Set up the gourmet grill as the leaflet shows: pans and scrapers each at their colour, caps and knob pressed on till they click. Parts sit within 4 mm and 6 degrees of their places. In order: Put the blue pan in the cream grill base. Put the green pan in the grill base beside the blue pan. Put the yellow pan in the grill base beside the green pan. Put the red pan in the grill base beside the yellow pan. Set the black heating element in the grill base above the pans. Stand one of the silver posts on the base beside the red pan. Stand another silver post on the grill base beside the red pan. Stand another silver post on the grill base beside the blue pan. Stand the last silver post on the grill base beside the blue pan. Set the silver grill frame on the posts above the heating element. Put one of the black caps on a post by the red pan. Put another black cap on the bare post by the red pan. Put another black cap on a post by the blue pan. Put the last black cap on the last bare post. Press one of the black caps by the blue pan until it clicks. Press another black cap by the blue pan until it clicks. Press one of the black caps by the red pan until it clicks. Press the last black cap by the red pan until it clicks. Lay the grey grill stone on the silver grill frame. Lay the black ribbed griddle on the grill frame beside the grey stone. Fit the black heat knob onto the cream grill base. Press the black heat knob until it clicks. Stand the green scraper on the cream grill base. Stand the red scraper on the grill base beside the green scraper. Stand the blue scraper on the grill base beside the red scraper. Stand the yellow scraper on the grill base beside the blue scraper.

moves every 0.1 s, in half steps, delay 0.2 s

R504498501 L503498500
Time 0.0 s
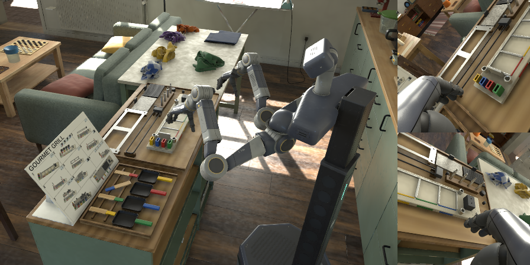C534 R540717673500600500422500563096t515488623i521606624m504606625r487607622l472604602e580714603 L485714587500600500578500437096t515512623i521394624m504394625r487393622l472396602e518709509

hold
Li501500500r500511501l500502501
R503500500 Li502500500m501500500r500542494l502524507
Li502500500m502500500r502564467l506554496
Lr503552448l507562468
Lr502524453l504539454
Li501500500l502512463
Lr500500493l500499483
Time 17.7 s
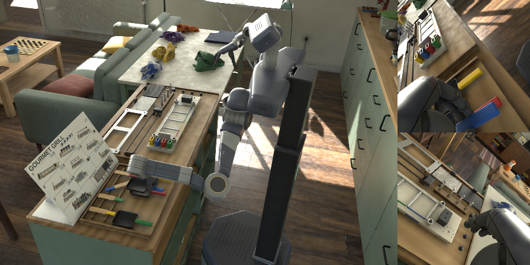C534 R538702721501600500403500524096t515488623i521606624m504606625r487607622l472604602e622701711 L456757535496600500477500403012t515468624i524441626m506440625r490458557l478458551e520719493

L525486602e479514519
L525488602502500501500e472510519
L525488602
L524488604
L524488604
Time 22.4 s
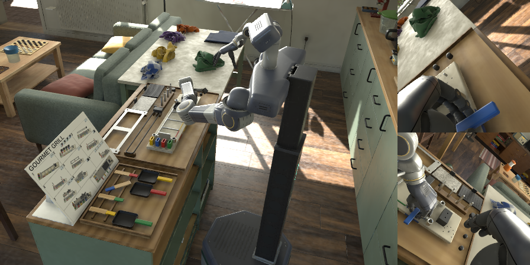C534 R538703722500600500403500524096t515488623i521606624m504606625r487607622l472604602e622701711 L494763706498600501477500403012t515467624i524441626m506440625r490457556l478458551e492709603

hold
hold
hold
Lt501485495i498509497m500507497
Lt501500500i500501500m500501500
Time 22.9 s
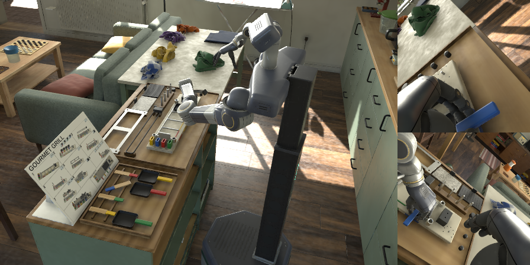C534 R538703722500600500403500524096t515488623i521606624m504606625r487607622l472604602e622701711 L494765706498600501477501403012t515467624i524441626m506440625r490457556l478458551e492709603

Lt500501500i500498500m500499500
Lt500502500i500497500m500497500
Lt500502500i500496500m500496500
Lt500507500i500491500m500492500r500501502l500501501
Lt500513500i500485500m500487500r500503503l501502505
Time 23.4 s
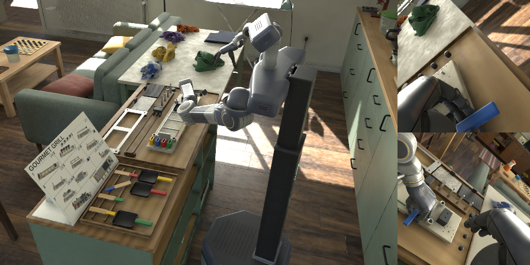C534 R538703722500600500403500524096t515488623i521606624m504606625r487607622l472604602e622701711 L494765706498600501477500403018t515471624i524438626m507437625r490457556l478458551e492709603

Lt500511500i500488499r500502506l500501503
Lm500493500r500501504l501502505
Lt500502500i500498500r500500503l500500503
Lr500500502
Lr500500502l500500502
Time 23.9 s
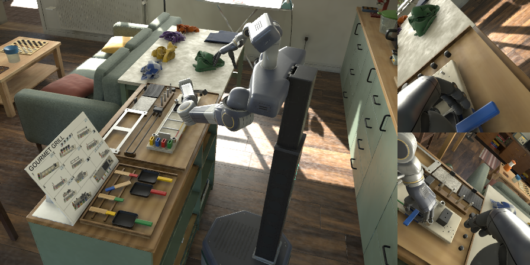C534 R538703722500600500403500524096t515488623i521606624m504606625r487607622l472604602e622701711 L494765706498600501477500403044t515483624i524424625m507424625r490460562l478460556e492709603

L501496498r500500502
Lr500500502
L501484496r500500502l501500501
L501460496r500500502
L496448478
L491452444l500501501
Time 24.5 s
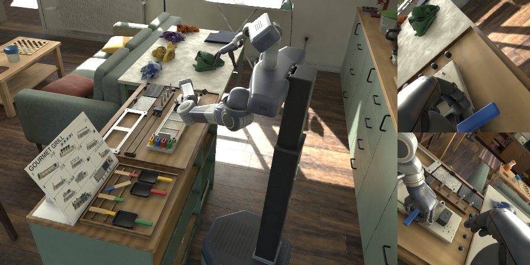C534 R538703722500600500403500524096t515488623i521606624m504606625r487607622l472604602e622701711 L494762706498600501477500403044t515483624i524423626m507424625r490460565l478460559e491708603

L482468413e444510420
L478484398e448518408
L477492392e460524405
L480496392e471526403
L480496392e481524403
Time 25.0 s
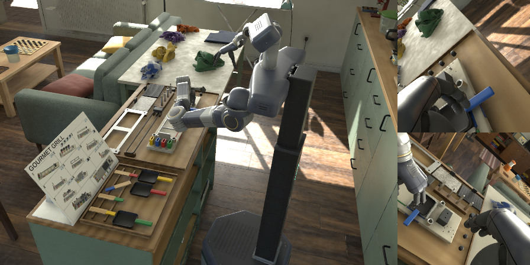C534 R538703722500600500403500524096t515488623i521606624m504606625r487607622l472604602e622701711 L490753690497600502477501403044t515483624i524423626m507424625r490460566l478461560e480710587

L477496392e490524404
L477494392e497522404
L478496390e504518406
L477496392e511516407
L477496392e518516410
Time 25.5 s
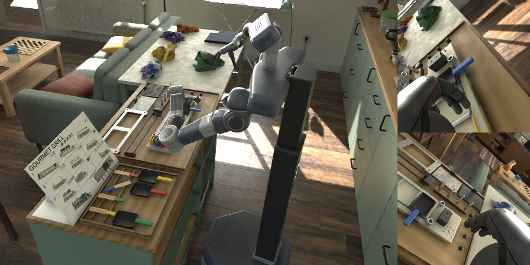C534 R538703722500600500403500524096t515488623i521606624m504606625r487607622l472604602e622701711 L483752658497600502477501403044t515483624i524423626m507424625r490460566l478461560e476718553

L477496392498502499500e524514412
L477496392e530512413
L477496392e537508418
L477496392e542506422
L477496392
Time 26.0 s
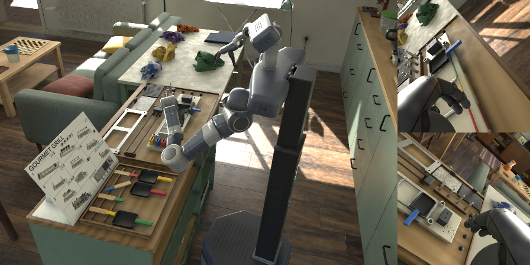C534 R538703722500600500403500524096t515488623i521606624m504606625r487607622l472604602e622701711 L477751631498600502477501403044t515483624i524423626m507424625r490460566l478461560e482721533

L477496392
L477494392
L477494392498502496500e547494442
L477496392e545490448
L476496394498500499500e546490454
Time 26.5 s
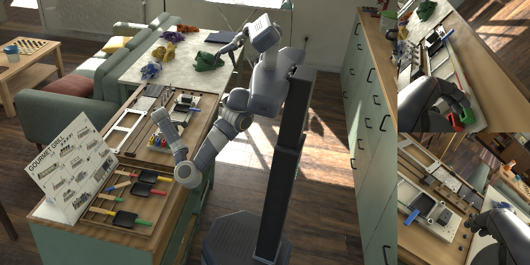C534 R538703722500600500403500524096t515488623i521606624m504606625r487607622l472604602e622701711 L470749599498600501476501403044t515483624i524423626m507424625r490460566l478461560e498723509

L476496394e544490460
L477494392e539488464
L478494393e533486467
L477496395e527484473
L477496395e522480476
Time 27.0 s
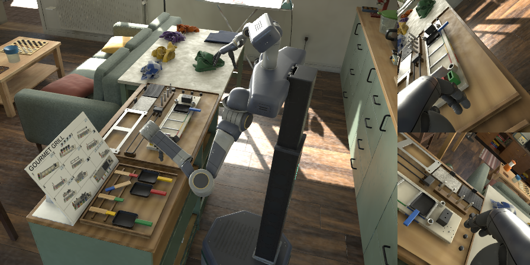C534 R538703721500600500403500524096t515488623i521606624m504606625r487607622l472604602e622701711 L463748570499600501476501403044t515483624i524423626m507424625r490460566l478461560e511721498

L477494395
L477494395498502499500
L477494395
L477496395e503468482
L479496396e498464482
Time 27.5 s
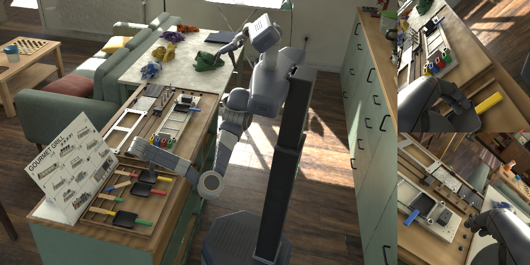C534 R538702721500600500403500524096t515488623i521606624m504606625r487607622l472604602e622701711 L456747540500600501475501403044t515483624i524423626m507424625r490460566l478461560e515716493

L479494396e494454481
L477494395e488446482
L479494396e478450489
L479496399e471460499
L483506418e469472505
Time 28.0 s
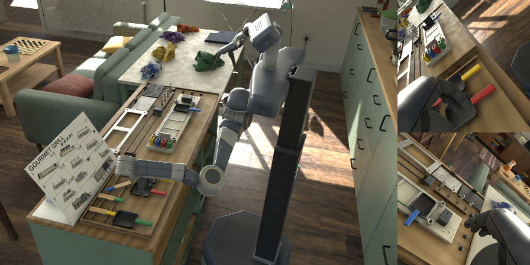C534 R538702721500600500403500524096t515488623i521606624m504606625r487607622l472604602e622701711 L449746511500600501475501403044t515483624i524423626m507424625r490460566l478461560e513703488

L489522450
L496526478
L500514493
hold
hold
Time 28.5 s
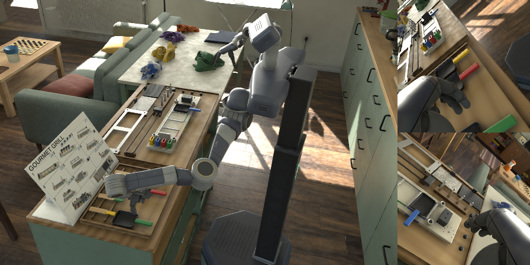C534 R537702721501600500403500524096t515488623i521606624m504606625r487607622l472604602e622701711 L446749496500600501475501403044t515483624i524423626m507424625r490460566l478461560e508700489

hold
hold
L502498501
L502498504
hold
hold
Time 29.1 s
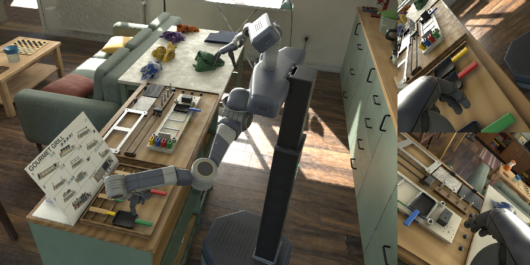C534 R538702721501600500403500524096t515488623i521606624m504606625r487607622l472604602e622701711 L446750496500600500475500403044t515483624i524423626m507424625r490460566l478461560e508700489

L503500500
hold
L503508500t500495500i500506500m500505500
L503526500
L506544499500498500500i500506500m500505500
L506556499t500496500i500504500m500505500
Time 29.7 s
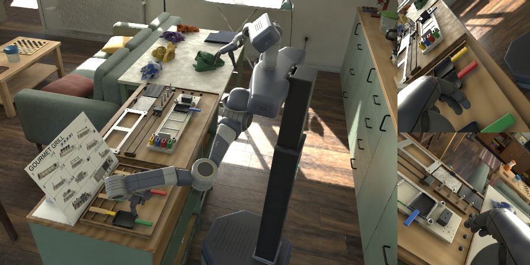C534 R538702721501600500403500524096t515488623i521606624m504606625r487607622l472604602e622701711 L446753496500600500475500403037t515480624i524428626m507428625r490460566l478461560e508702490

L504558498500498500500
L503552500t500497500m500502500
L503544500t500497499i500503499m500502499l501500499e500512507
L503536500t501488497i499507498m499506498r500500498l501499498e498508506
R503498500 L503522500t500498500i500502500m500502500r500500499l501500500e496506505
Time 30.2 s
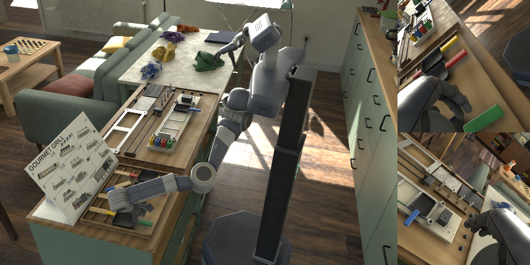C534 R537702721501600500403500524096t515488623i521606624m504606625r487607622l472604602e622701711 L447767496500600500477500403028t515475624i524432626m507432625r490460566l478461560e508708492

L502508501t500491498i499504499m500504499r500500498l500500499
Lt499505502i500496501m500496501r500500501l500500501
hold
Lt499506502l500500501
Lt500496500i500504500m500504500
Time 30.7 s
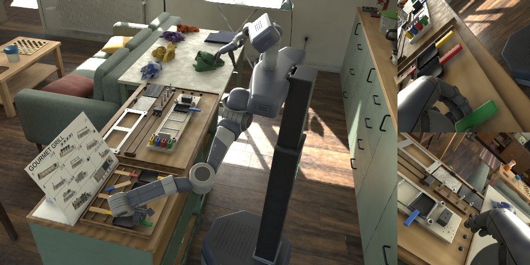C534 R538702721501600500403500524096t515488623i521606624m504606625r487607622l472604602e622701711 L446771496500600500477500403023t515472624i523434625m506434625r490460566l479461559e507708493

Lt500494500m500504500
Lt500494500i500505500m500504500
Lt500496500i500505500m500504500
Lt500501500i501500500m500504500
Li500499500m500502500
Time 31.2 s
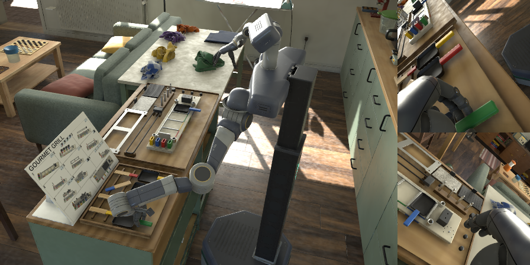C534 R538702721501600500403500524096t515488623i521606624m504606625r487607622l472604602e622701711 L446770496500600500477500403016t515468625i524438626m506437625r490460566l479461560e507708493

Lt501487496i499505498m500503498r500500499l500500499
Lt503475491i498512496m500508496r500500497l501500497
Lt504468486i498516494m499513493
Lt503471487r500500497
Lr500500497l501500497
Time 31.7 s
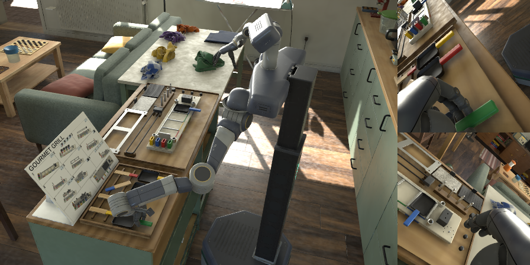C534 R538702721501600500403500524096t515488623i521606624m504606625r487607622l472604602e622701711 L446770496500600500477500403013t515466624i524438625m506438625r490460564l479461558e507708493

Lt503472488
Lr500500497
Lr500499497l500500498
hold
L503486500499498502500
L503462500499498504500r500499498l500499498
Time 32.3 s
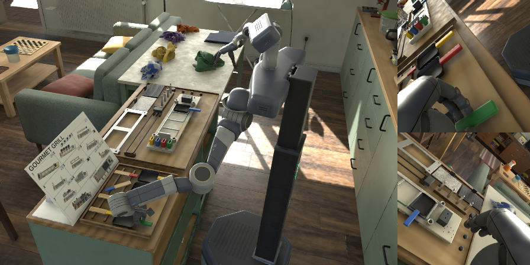C534 R538702721501600500403500524096t515488623i521606624m504606625r487607622l472604602e622701711 L446770496500600500477500403012t515466624i524439625m505438625r490460559l479461554e507708493

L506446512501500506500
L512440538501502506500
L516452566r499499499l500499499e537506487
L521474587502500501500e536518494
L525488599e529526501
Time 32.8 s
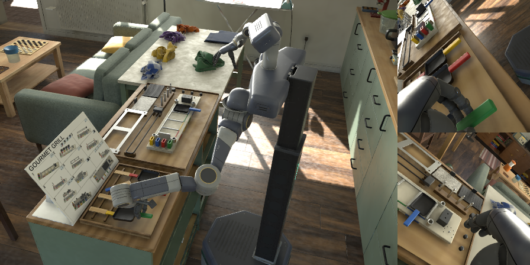C534 R538702721501600500403500524096t515488623i521606624m504606625r487607622l472604602e622701711 L448759501496600500477499403012t515466624i525439625m505438624r490459557l479460551e515708489

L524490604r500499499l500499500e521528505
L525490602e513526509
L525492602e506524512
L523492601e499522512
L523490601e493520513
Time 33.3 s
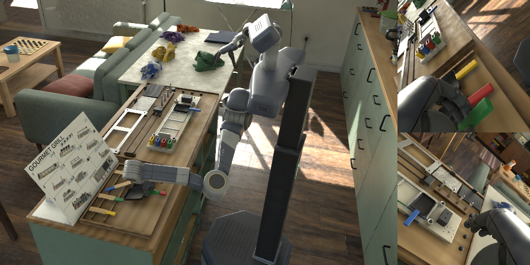C534 R537702721501600500403501524096t515488623i521606624m504606625r487607622l472604602e622700711 L454756529496600500477499403012t515466624i525439625m505438624r490457556l478458551e520715491

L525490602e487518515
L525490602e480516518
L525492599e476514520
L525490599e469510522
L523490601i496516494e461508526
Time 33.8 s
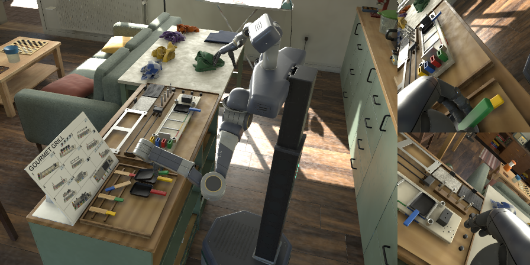C534 R538702721501600500403500524096t515488623i521606624m504606625r487607622l472604602e622701711 L460754557496600500477499403012t515466624i525439625m505438624r490457556l478458551e515719495

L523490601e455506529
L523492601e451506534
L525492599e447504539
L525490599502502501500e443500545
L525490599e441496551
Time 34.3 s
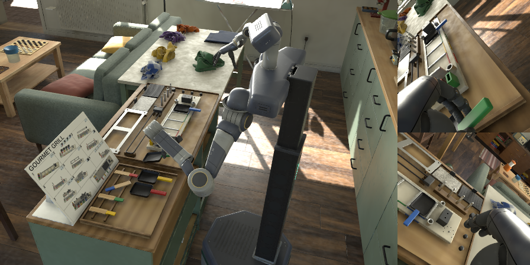C534 R538702721501600500403500524096t515488623i521606624m504606625r487607622l472604602e622701711 L467751586496600500477499403012t515466624i523439625m505439624r490457556l478458551e502721504

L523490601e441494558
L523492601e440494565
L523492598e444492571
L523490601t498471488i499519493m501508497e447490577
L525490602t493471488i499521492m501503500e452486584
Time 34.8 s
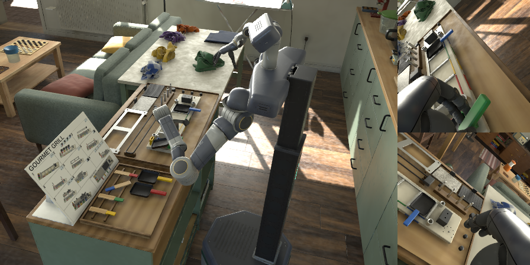C534 R538702721501600500403500524096t515488623i521606624m504606625r487607622l472604602e622701711 L473749614496600500476499403011t521466624i522437626m505443622r490457556l478458551e486719521

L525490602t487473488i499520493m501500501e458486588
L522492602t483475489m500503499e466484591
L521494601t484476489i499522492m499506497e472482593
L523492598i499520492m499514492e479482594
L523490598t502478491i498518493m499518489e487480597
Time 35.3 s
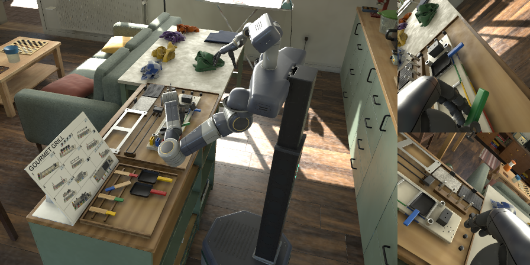C534 R538702722500600500403500524096t515488623i521606624m504606625r487607622l472604602e622701711 L479747643496600500476499403011t515463623i523436626m507439625r490457556l478458551e474714546

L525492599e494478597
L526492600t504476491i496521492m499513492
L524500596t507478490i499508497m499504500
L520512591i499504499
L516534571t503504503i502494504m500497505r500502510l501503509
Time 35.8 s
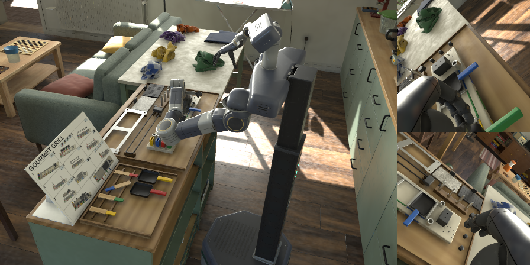C534 R538702722501600500403500524096t515488623i521606624m504606625r487607622l472604602e622701711 L486745671496600500476499403000t512457621i522451621m507448620r490457556l478458551e474708573

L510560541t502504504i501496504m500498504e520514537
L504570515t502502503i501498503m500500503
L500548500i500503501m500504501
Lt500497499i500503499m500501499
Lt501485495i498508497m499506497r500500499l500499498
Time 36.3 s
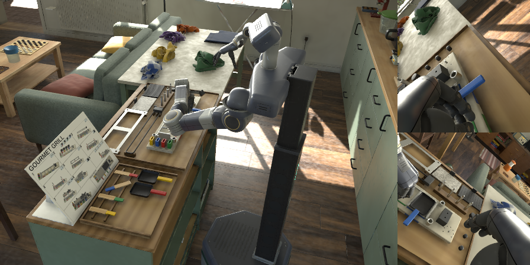C534 R538702722500600500403500524096t515488623i521606624m504606625r487607622l472604602e622701711 L489756685496600500476499403000t515458625i524446626m506445625r490459565l479461559e478710583

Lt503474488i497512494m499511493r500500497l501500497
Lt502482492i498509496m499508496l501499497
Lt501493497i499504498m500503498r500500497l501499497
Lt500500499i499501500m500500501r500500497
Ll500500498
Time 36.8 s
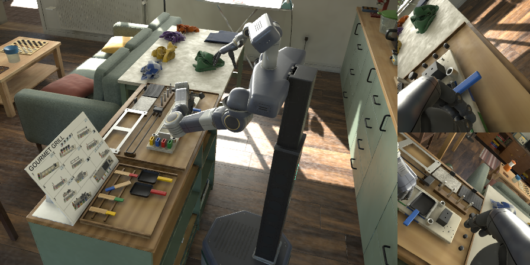C534 R538702722500600500403500524096t515488623i521606624m504606625r487607622l472604602e622701711 L489759685496600501476500403000t515453623i524449625m506448624r490459563l479460557e479712582

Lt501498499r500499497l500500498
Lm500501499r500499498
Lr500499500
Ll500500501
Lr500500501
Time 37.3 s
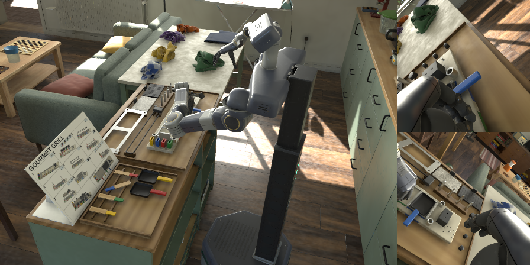C534 R538702722500600500403500524096t515488623i521606624m504606625r487607622l472604602e622701711 L489759685496600501476500403000t515456623i524448626m506447625r490459559l479460554e479712582

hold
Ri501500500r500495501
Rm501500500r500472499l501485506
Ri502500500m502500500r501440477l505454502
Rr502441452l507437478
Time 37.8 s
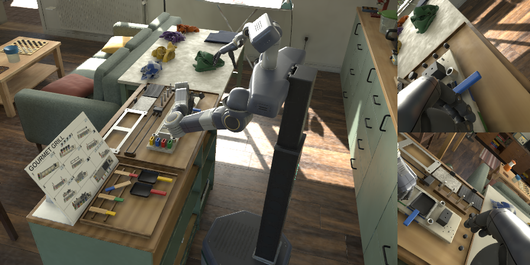C534 R538702722500600500403500524096t515488623i522606624m504606625r488604622l472604602e622701711 L489759685496600501476500403000t515456623i524448626m506447625r490459560l478460555e479712582

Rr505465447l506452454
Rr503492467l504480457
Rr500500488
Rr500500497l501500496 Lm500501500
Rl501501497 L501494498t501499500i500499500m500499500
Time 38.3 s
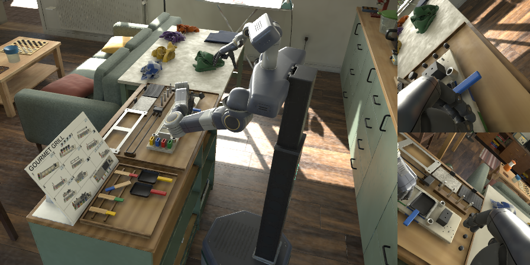C534 R538702722500600500403500524096t515488623i523606624m506606625r491540568l478538562e622701711 L489759685496600501476500403000t515456623i524448626m506447625r490459560l478460555e479712582

Rl501500498 L498480496500502500500t500515503i502485502m501484503r500500502l500500502
Rl500501498 L493474493500506503500t500538503i503467502m500468503r500500503l501502503
L488484489499508504500t500546500i501462500m500459500r500499503
L485496489499510504500t500535498i499468498m499469498r500500502l501501503
L483500490499512504500i497483497r500500502
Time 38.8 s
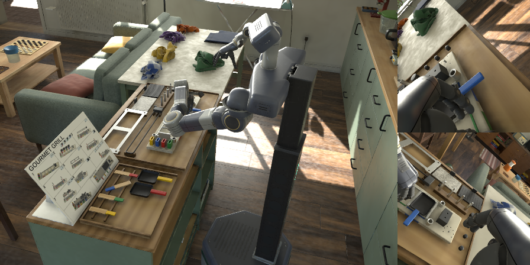C534 R538702722500600500403500524096t515488623i523606624m506606625r490540566l479539560e622701711 L487755684494600501472499404053t515487627i527419628m507418628r490459563l479461557e478710582

L484502488499512504500
L484502488499510504500r500501501
L485500489499510504500i500499500r500501501
L485498489501510506500
L484500488501512506500
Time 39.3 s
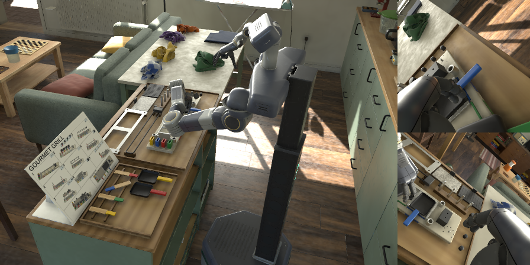C534 R538702722500600500403500524096t515488623i523606624m506606625r490540566l479539560e622701711 L482756682490600501462497407088t515505624i524402625m506402626r490459565l479461559e477710581

L485502487499512504500
L485502489499510504500
L487500491499510504500
L490500490500508503500
hold
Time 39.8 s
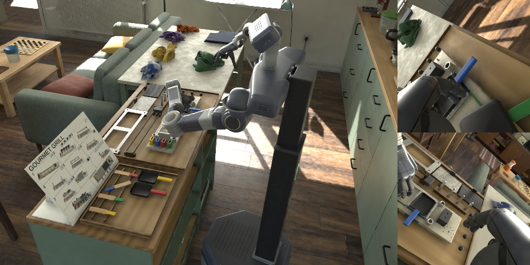C534 R538702722500600500403500524096t515488623i523606624m506606625r490540566l479539560e622701711 L478756680486599502454495411088t515505624i524402625m506402626r490459566l479461559e477710580

hold
L501498498
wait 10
L499498494
hold
hold
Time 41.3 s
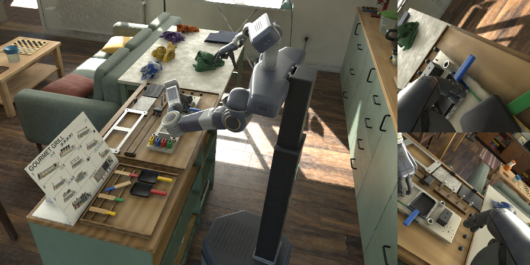C534 R538702722500600500403500524096t515488623i523606624m506606625r490540566l479539560e622701711 L477756679485599502451495413088t515505624i524402625m506402626r490459566l479461559e477710580

hold
L500518497499500502500t500498500i500501500
L496538499t500490501i500505501m500504500r500500499l500499499e506508505
L494542498t500498500i500502500m500502500r500500501l500499500
L494532498502500501500t500490501i500506501m500505500r500500499
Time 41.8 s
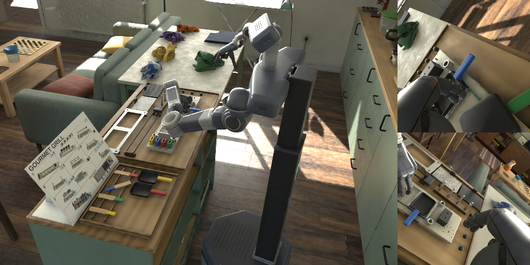C534 R538702722500600500403500524096t515488623i523606624m506606625r490540566l479539560e622701711 L477758679485599502452494413087t515504624i524402625m506402626r490459566l479461559e477710580

L497518498t500503500i500499500m501500500r500500501l500500501
hold
Lt500506499i500497499
hold
Lt500498500i500502500m500504500
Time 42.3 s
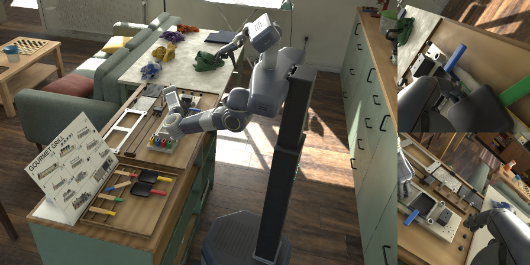C534 R538702722500600500403500524096t515488623i523606624m506606625r490540566l479539560e622701711 L475765679484599502451494413081t515500625i524405626m507405626r490460566l479461560e478713580

Lt500496500i500505500
Lt500495500i500506500m500505500
Lm500505500
Lt500496500i500505500m500505500
Lt500496500i500505500m500505500
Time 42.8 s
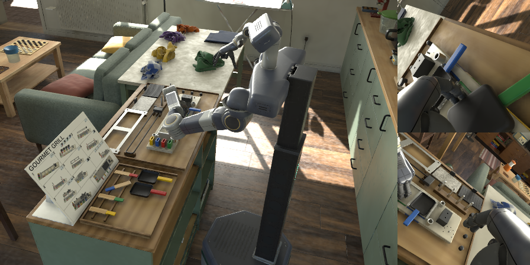C534 R538702722500600500403500524096t515488623i523606624m506606625r490540566l479539560e622701711 L475765679484599502451494413075t515498625i524408625m507408626r490459566l479461560e478713580

Lt500501500i500501500m499500500
Lt500490500i499505500m499504499r500500499l500500499
Lt501477499i499510500m500509498r500500497l500500497
Lt501468497i499514500m500514498l501500497
Li499515500r500500497
Lt501469496i499517499m500516497r500500497l501499498
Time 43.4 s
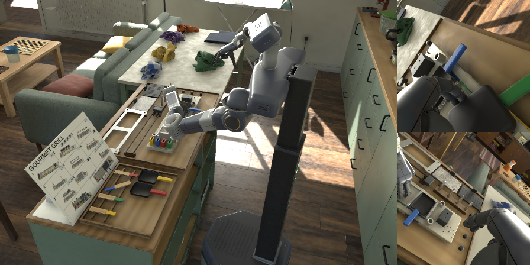C534 R538702722500600500403500524096t515488623i523606624m506606625r490540566l479539560e622701711 L475765679484599502451494413068t515495625i524412625m506412625r490460564l479461557e478712580

Ll500500498
Lr500500497l500500498
Lr500500497l500500498
Rt500504501i501493501m500496500 L501496498
Rt500512501i501485501m500488500 L501482498t502469496m499515498r500499497l500499498
Rt500511501i500486501m500488500 L502468497
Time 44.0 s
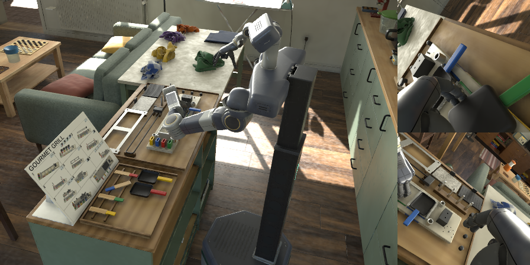C534 R538702722500600500403500524096t515488623i523605624m506606625r490540566l479539560e622701711 L475765679484599502451494413067t515495624i524412625m507413625r491460559l479460554e478712580

R495500496493502503500t500513500i500489500m500488500 L502458497501498498500
R489504495485504504500t500512500i500489500m500488500 L502456497500494493500r499499499l500499499
R482508494476504505500t500513500i500489500m500488500 L500464497503486485500
R476512495470506508500t500513500i500490500m500488500 L500478497505478479500
R475514494467506508500t500505500i500495500m500495500 L501486496505474476500t503469496r500499499l500499499e496506485
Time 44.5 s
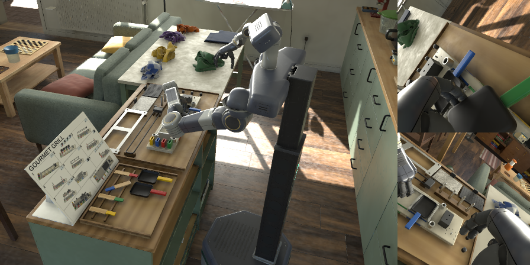C534 R536703721498600492403501525065t515506624i524584626m506588625r490540566l479539560e620703712 L476756679488599503454497411067t515495625i524412625m506413625r490458557l479459552e477710579

R475512494465506507500t500503500i500497500m501495500 L501484496505474476500
R475512494465506507500t500503500m501496500 L501482496505474476500
R476514495467508508500t501513499i499492499m500493499r500501499l500500499e484528495 L504484495506474475500
R476514492466508510500t500502500i500499500m500499500l500500499e487526493 L502484494506474475500
R476514492466506510500i500501500l501500500 L502484494506474475500
